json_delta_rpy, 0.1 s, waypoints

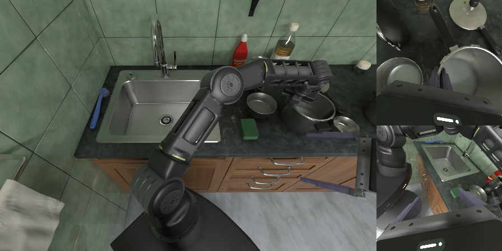R 399 -37 1074, -8 75 -66, 81 43 39, 110. L 744 112 918, 43 12 -90, 25 -97 -1, 6. Camera 26 51 1503, 41 41 -81, 70 -71 0

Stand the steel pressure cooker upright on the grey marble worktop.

{"right": {"position": {"x": -0.1, "y": -0.1, "z": 0.1}, "rotation": {"roll": 0.0, "pitch": -0.1, "yaw": 0.0}}, "left": {"position": {"x": 0.3, "y": 0.8, "z": 0.8}, "rotation": {"roll": 0.1, "pitch": -0.8, "yaw": -0.1}, "grip": 0.00}}
